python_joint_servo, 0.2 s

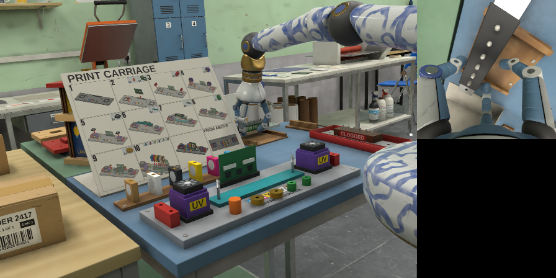R joints 21 78 47 33 -47 69 -173, 749 -96 23, 17 1 -99, -98 5 -17, 63, tips 0 -48 147, 30 18 147, -31 18 146. Torso joints 518. Base. Camera -181 703 304, 80 -55 -24, -59 -81 -8
arm.servo_j([0.359, 1.361, 0.825, 0.582, -0.825, 1.206, -3.026])
arm.gripper.move(0.063)
arm.move_thumb(0.000, -0.048, 0.147)
arm.move_index(0.030, 0.018, 0.147)
arm.move_middle(-0.031, 0.018, 0.146)
torso.move(0.518)
base.move(0.000, 0.000, 0.000)

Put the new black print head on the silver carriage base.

arm.gripper.move(0.057)
arm.move_thumb(0.000, -0.049, 0.147)
arm.move_index(0.025, 0.015, 0.147)
arm.move_middle(-0.027, 0.016, 0.146)
